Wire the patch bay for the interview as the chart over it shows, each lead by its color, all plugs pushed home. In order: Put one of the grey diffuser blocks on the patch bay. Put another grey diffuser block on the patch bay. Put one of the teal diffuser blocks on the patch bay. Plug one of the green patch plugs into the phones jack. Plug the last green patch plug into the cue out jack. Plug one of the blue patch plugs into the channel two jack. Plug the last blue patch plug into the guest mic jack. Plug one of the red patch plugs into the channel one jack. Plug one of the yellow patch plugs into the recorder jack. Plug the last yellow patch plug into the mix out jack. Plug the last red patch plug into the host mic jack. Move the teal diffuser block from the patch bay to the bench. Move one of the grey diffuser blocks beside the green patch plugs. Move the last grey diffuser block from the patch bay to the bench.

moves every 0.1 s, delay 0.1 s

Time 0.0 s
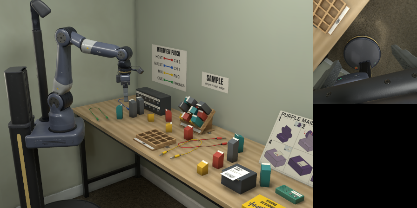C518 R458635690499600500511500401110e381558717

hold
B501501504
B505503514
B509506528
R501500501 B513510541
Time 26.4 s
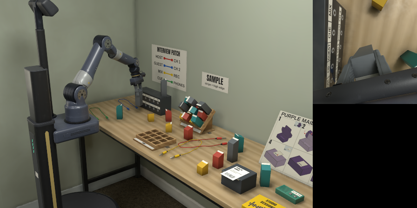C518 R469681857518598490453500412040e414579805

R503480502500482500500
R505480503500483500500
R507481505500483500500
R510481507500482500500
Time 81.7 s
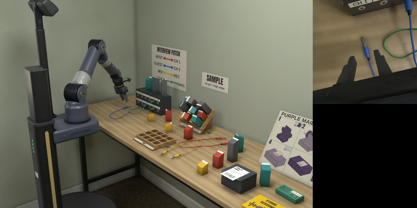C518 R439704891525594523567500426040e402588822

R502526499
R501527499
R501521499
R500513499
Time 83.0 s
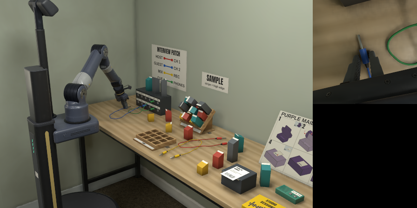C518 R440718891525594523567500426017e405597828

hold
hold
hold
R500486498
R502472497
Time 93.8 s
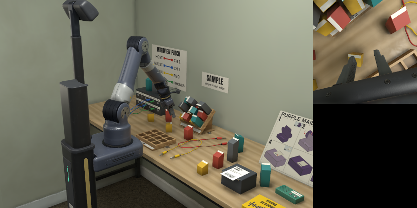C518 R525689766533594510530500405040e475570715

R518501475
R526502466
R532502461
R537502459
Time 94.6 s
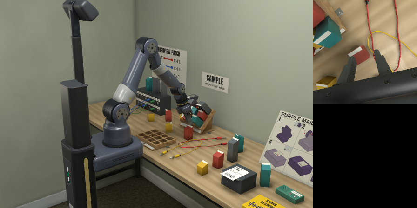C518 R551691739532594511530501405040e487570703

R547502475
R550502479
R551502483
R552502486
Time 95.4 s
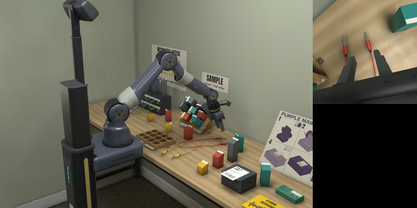C518 R595696724531594510530501405040e512586697

R507523498
R500514500
hold
R498499500500500499500
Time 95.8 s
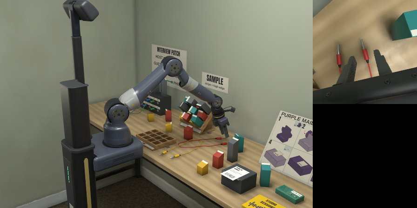C518 R599704723532594510530500405040e518594697

hold
hold
hold
hold
R498509500
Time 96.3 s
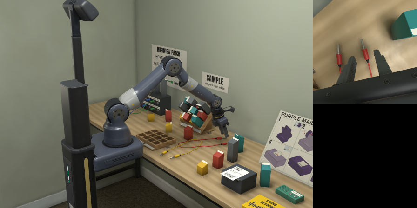C518 R599704723532594510530500405040e518594697

R497520500
R497526500
R497525500
R498520500
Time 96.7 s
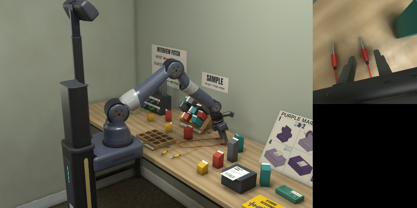C518 R598712723532594510530500405040e521598698

R499514500
R499506499
R499501499
hold
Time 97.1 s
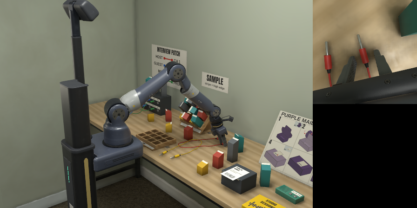C518 R598718723532594510530500405040e523602699

hold
R499499500500500500460
hold
hold
hold
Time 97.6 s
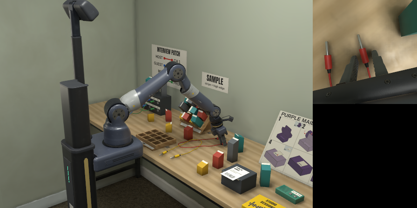C518 R598718723532594510530500405027e523602699

hold
hold
hold
hold
R500485499
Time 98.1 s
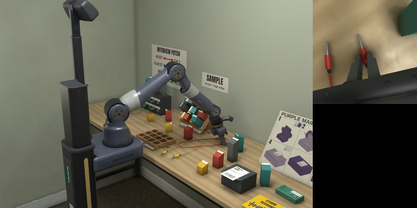C518 R598718723532594510530500405013e523602699

R500469499
R499456500500501499500
R499451501501501498500
R501452503502502496500
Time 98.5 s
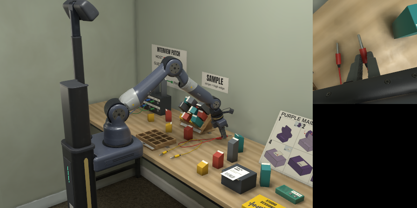C518 R598703724534594510529500404013e519594698

R503454505502503493500
R502458507502503491500
R503460507502503490500
R504461508503504489500
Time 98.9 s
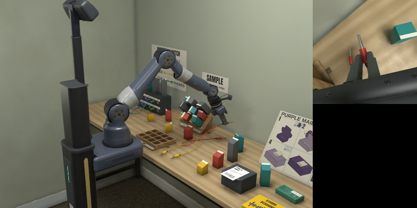C518 R599684726544589512525500403013e510584696

R504462508503504489500
R503463507502504489500
R503462508502504489500
R503462508503504489500
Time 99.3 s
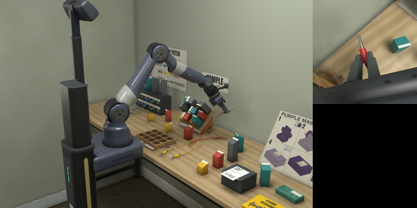C518 R601670729557581512520500402013e501576696

R503462507502504488500
R503463507502503489500
R503462508502504489500
R502463507501504489500
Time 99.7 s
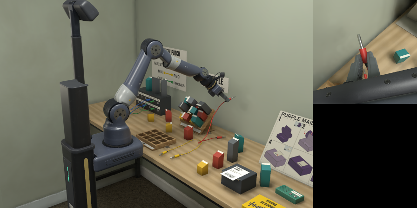C518 R603651733573568510514501401013e494571696

R503463507501504488500
R503462507501504488500
R503462506501504489500
R502463506501504489500
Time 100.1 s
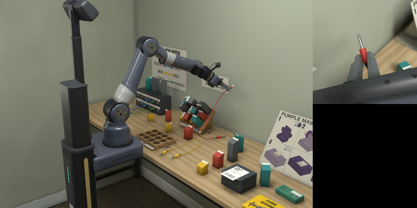C518 R604635737584554506508500400013e488568696

R502462507501504488500
R502462507501504488500
R502462506500504489500
R502461505500504489500
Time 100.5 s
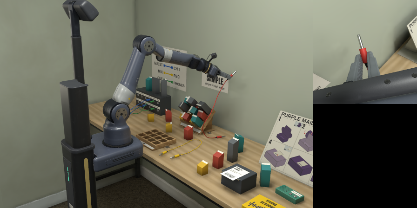C518 R605620740591541502502500400013e484566697

R502461505500504489500
R502462504500503490500
R501462503500503491500
R500461502500503492500
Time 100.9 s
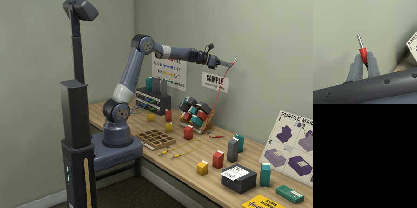C518 R606601742597524497496500400013e482566698

R500462501499503493500
R500462500499502493500
R500462499500502493500
R500463498500502494500
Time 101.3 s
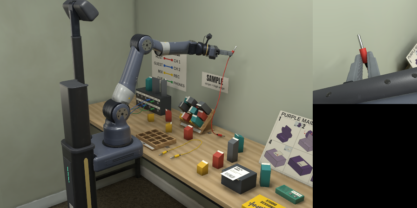C518 R606585743599513492492500400013e481565698

R500465499499501495500
R500470499500501497500
R499478498
R499482499500500499500
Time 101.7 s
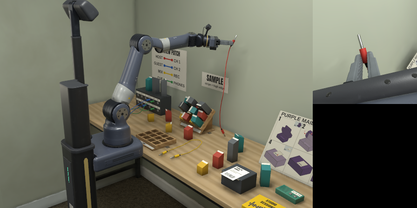C518 R607571743599508490490500400013e480565698

R499482499
R500479499
R500475498
R499474498
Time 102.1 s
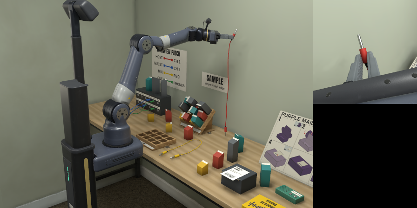C518 R607562743599507490490500400013e480565699

R499475499
R499484499
hold
hold
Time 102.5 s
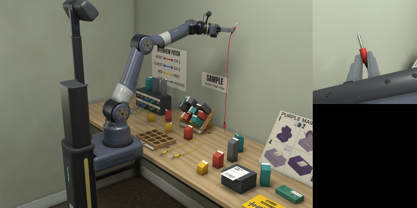C518 R606554743599507490490500400013e481566699

hold
hold
hold
hold
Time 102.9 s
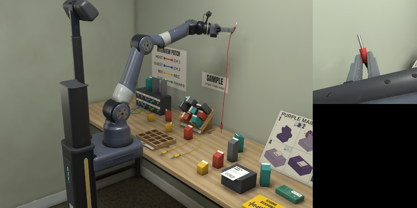C518 R606554743599507490490500400013e481566699

hold
hold
hold
hold
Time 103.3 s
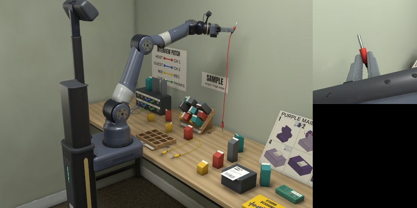C518 R606554743599507490490500400013e481566699

hold
hold
hold
hold
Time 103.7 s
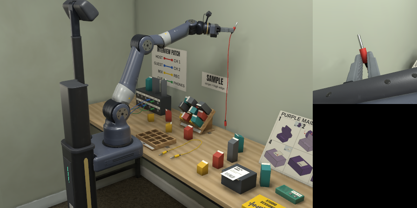C518 R606554743599507490490500400013e481566699

hold
hold
hold
hold
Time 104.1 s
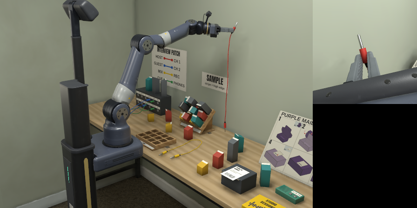C518 R606554743599507490490500400013e481566699

hold
hold
hold
hold
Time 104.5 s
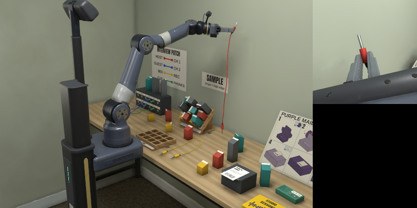C518 R606554743599507490490500400013e481566699

hold
hold
hold
hold
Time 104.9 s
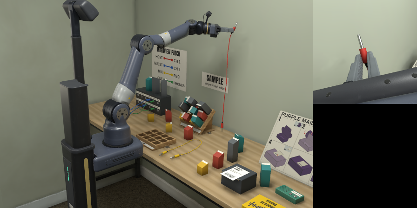C518 R606554743599507490490500400013e481566699

hold
hold
hold
hold
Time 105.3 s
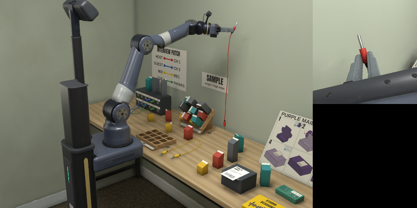C518 R606554743599507490490500400013e481566699

hold
hold
hold
hold
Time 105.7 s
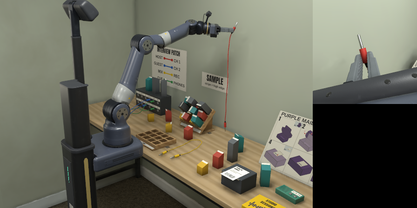C518 R606554743599507490490500400013e481566699

hold
hold
hold
hold
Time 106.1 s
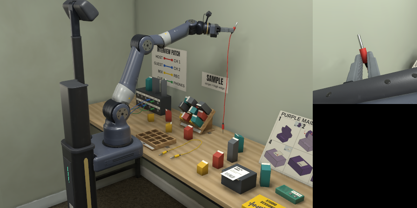C518 R606554743599507490490500400013e481566699

hold
hold
hold
hold
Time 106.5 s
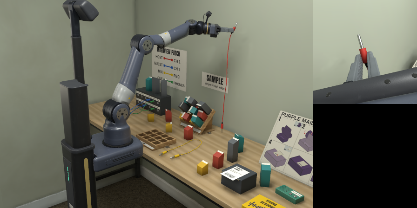C518 R606554743599507490490500400013e481566699

hold
hold
hold
hold
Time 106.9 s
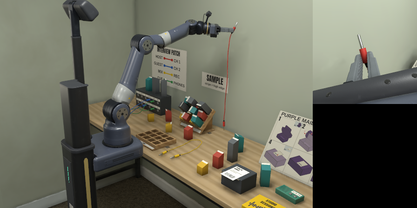C518 R606554743599507490490500400013e481566699

hold
hold
hold
hold
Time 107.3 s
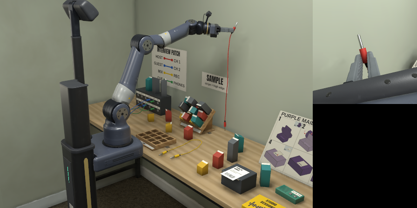C518 R606554743599507490490500400013e481566699

hold
hold
hold
hold
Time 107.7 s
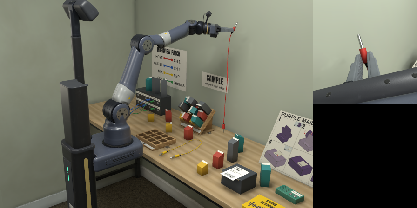C518 R606554743599507490490500400013e481566699

hold
hold
hold
hold
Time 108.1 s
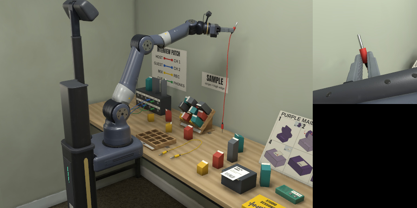C518 R606554743599507490490500400013e481566699

hold
hold
hold
hold
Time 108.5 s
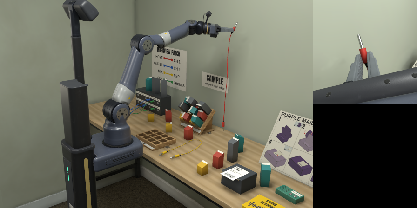C518 R606554743599507490490500400013e481566699

hold
hold
hold
hold
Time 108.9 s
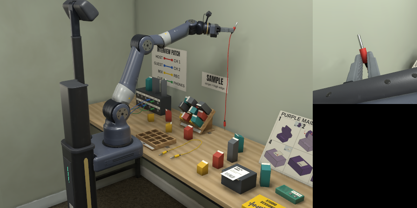C518 R606554743599507490490500400013e481566699

R493496494
R486492489
R481489485
R480489484
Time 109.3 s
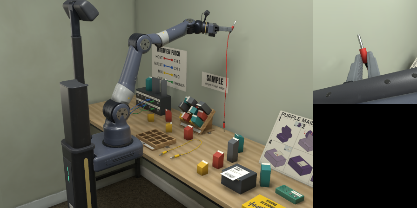C518 R603552740599507491491500400013e478564697

R480489484
R480489484
R479489483
R478488482
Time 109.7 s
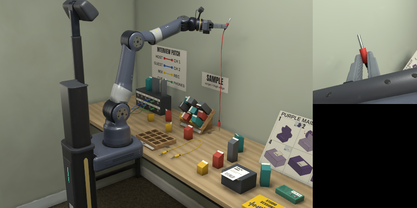C518 R594548733599507491491500400013e470560690

R477487482
R477488483
R478489484
R479489483
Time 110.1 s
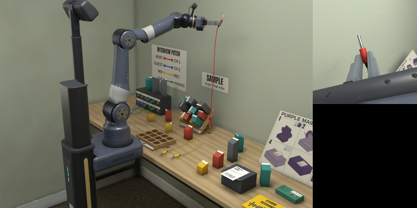C518 R584542726599507491491500400013e460557683

R480489484
R481490484
R481490485
R484491487
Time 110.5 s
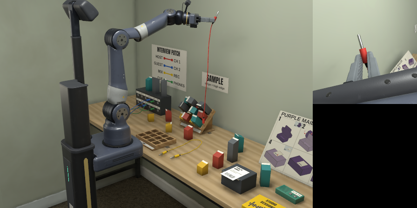C518 R575538719599507491490500400013e452556677

R490494492
R496498497
R499499499
hold
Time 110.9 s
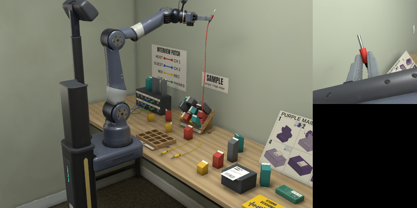C518 R571536716599507491490500400013e448556674

hold
hold
hold
hold
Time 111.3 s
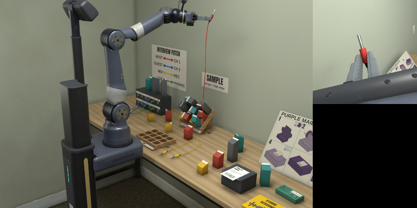C518 R571536716599507490490500400013e448556674

R501501499
hold
hold
R500499500
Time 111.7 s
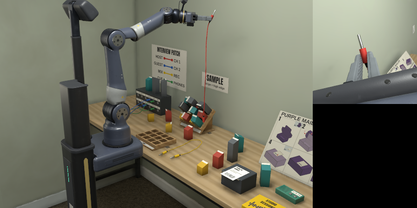C518 R571536716599507490490500400013e448556674

hold
hold
B500503500
B499510500
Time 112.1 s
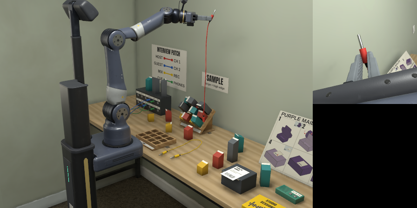C518 R571536716599507490490500400013e448556674

B499519500
B499528500
B498537500
B497544500
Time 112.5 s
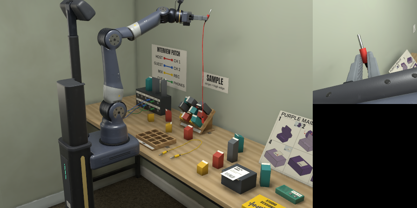C518 R567536722599507491490500400013e443556680

B497551500
B497557500
B497562500
B496565500
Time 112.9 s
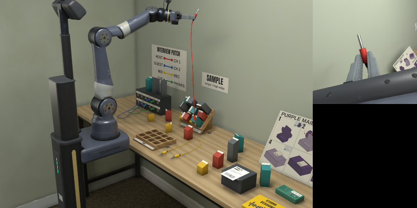C518 R552536738599507491490500400013e428556696

B496566500
B496569500
B497568500
B497566500
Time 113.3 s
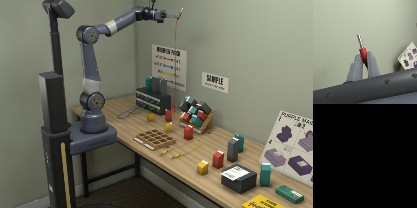C518 R530536764599507490490500400013e409556719

B496564500
B496560500
B497555500
B498548500
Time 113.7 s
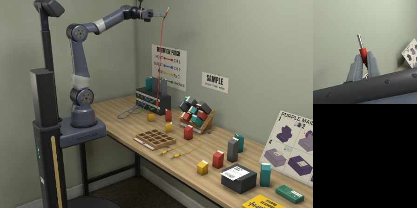C518 R511536785599507490490500400013e390556740

B498541500
B498534500
B498526500
B499518500
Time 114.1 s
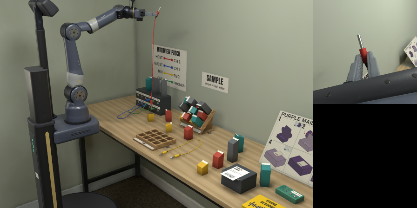C518 R501536797599507490490500400013e378556755

B500509500
hold
hold
hold
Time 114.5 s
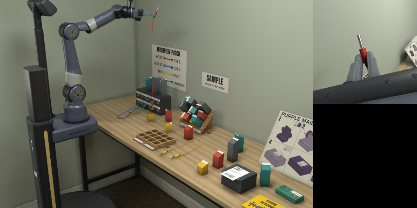C518 R498536800599507490490500400013e375556758

hold
R495500507500499500500
R491500515500497499500
R488499520500496499500
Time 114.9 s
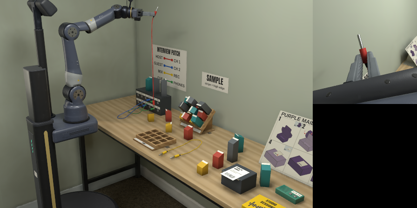C518 R497536803599507492492500400013e375556758

R487499522500496499500
R486499524500496498500
R486500524500496498500
R485500525500495499500
